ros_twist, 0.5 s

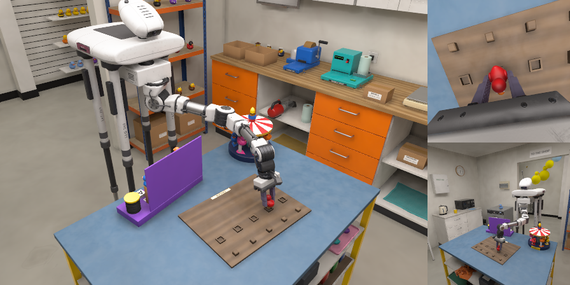R 952 27 902, 20 -2 -98, -10 -100 0, 36. Base. Camera 1568 -889 1846, -62 60 -52, 70 72 0

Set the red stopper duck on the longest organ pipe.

twist: {linear: {x: -0.100, y: -0.027, z: 0.219}, angular: {x: 0.00, y: -0.01, z: 0.07}}
gripper: {position: 0.030}
cmd_vel: {linear: {x: 0.000, y: 0.000}, angular: {z: 0.000}}
